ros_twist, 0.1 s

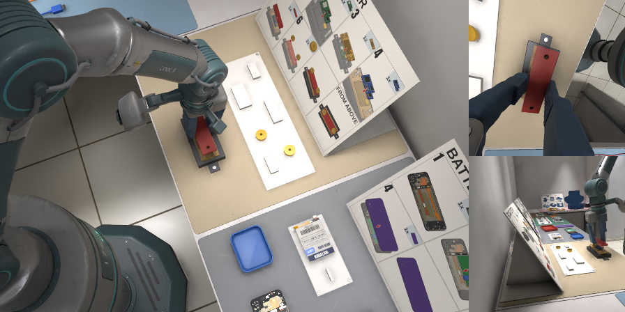R 473 126 70, -16 2 -99, -98 11 17, 33. Camera 380 -287 1033, 14 30 -94, 88 -47 -2

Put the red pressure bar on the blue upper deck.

twist: {linear: {x: -0.001, y: 0.000, z: -0.039}, angular: {x: 0.00, y: 0.00, z: 0.00}}
gripper: {position: 0.027}
